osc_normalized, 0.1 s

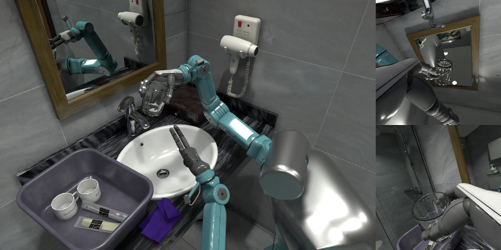R 624 -270 1201, 36 85 -40, 93 -26 27, 69, tips 15 4 126, 21 88 126, 4 89 125. L 560 -135 1116, 43 0 90, -17 98 8, 96, tips 15 12 123, 21 -106 124, 4 -106 125. Camera 592 507 1651, -8 -80 -60, -100 10 0

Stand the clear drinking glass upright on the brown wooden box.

[0.009, -0.101, -0.027, 0.005, 0.023, -0.098, -0.14, 0.000, 0.000, 0.000, 0.000, 0.000, 0.000, 0.000, 0.000, 0.000, 0.000, 0.000, 0.000, 0.000, 0.000, 0.000, -1.00, 0.000, 0.000, 0.000, 0.000, 0.000, 0.000, 0.000, 0.000, 0.000]
